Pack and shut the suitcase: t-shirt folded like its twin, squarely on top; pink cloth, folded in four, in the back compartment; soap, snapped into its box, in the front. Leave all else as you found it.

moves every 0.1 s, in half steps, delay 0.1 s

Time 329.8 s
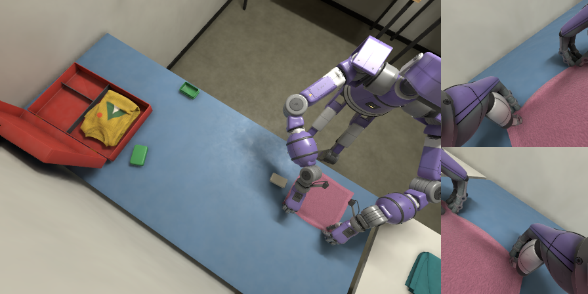C570 R604772273506600493453496412000t516544620i521558624m504559624r488557621e596713371 L644771245492600504569503572009t515467625i521444626m504443625r487440621e735726287

R502510506t502517492i499485495m500493498 L504508502t500492499i500507498m500505500r500504500
Rt502517492m500492498r500498500 L506508501t501498499m500506500r500505500
Rt502518492i500483494 Lr500505500
Rt502518491m501492497r500498500 Lm500507499r500505500
R499510506t502519491i500483493m501492497 Lt502485496i499506498m500503498r500507500
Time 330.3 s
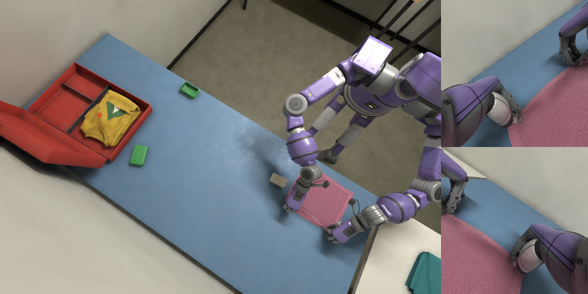C570 R604771274506600493453496412000t516545621i520558625m504558624r488555621e596713372 L644771246491600504569503572000t515466625i521453624m504449626r487447621e736726287

Rr500498500 L503510501t503473491i498512495m501506496
Ri499483493 Lt504464484i497517491m501508494
Rm500491496
hold
Rt502517492i499485494 L502508496
R497508502m501492497r500499500 L502506496
R498500504500502500500 L503498498497500499500
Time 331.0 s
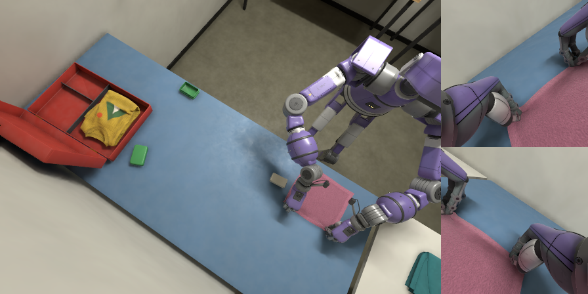C570 R605771274506600493453496412000t515548620i520555625m504556624r488552621e596713372 L644771246491600504569503572000t514461624i521456623m504447626r487453621e736726287

R499492506497502502500t503517491i500484493m501492497 L504490499496500501500
R500484507495502503500i500483493m500492497r500499500 L506482501495498503500
R503476508495502503500 L505478504495498503500
R504474507 L505476504495500503500
R503476505497500502500t504517491i501482492m501494497r500499500 L505478504495500503500
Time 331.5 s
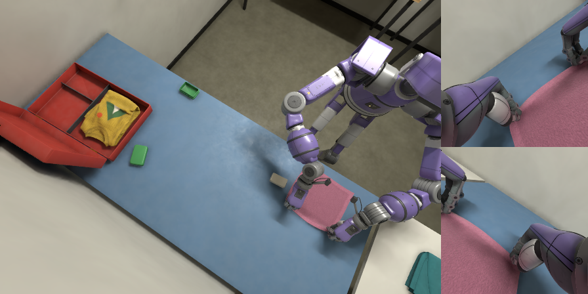C570 R605768275503599490452493412000t514550620i519556625m504552624r488551621e594713374 L645767247490599500569507572000t513461624i521456623m504447626r487453621e739726287

R503476505495500503500t501490505i503498501m500501502 L504478502495500503500
R502484503t501493505i502496501m500498502r500496500 L502486503497500502500
Rt500495504i501494500m500497501
Rt500499500i500494498m500499499r500501500
R500500500t501507497i499492497m500497498
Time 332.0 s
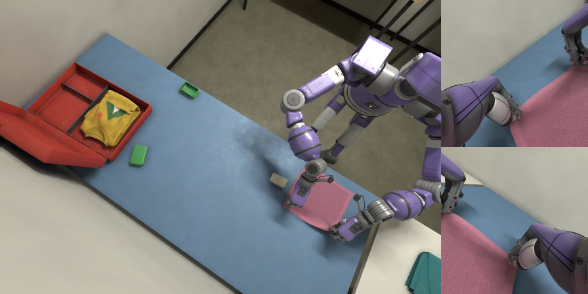C570 R605764276502599487452490413000t515542625i522553626m504550626r488547621e593711376 L646764247488599497568510572000t513460624i521456623m504447626r487453621e741726287

Rt500503499i499496499m500499500 L500500500
Rt501504499i499496499m500499500
R498502497502500499500t501500500i500499499m500502500r500504501
R496502493503500498500t501490501i500510501m500512501r499512501
R495502489505498497500t500481501i500517500m500518502r500516501
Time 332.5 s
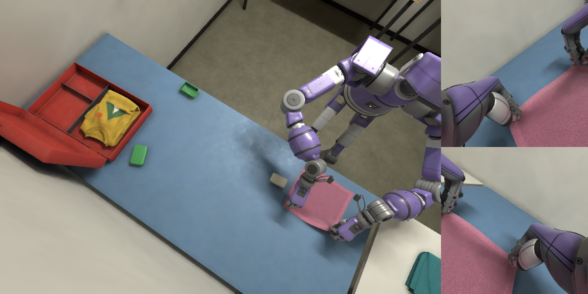C570 R605764276502599488452491413000t515542624i521552626m504551625r488552622e593711375 L646764247488599497568510572000t513460624i521456623m504447626r487453621e741726287

R495502489505498497500t500480500i500520500m500518500r500518500
R496504491505500497500i500512499m500512499
R497506495503500498500
R498508497503500498500
R499510498503500498500
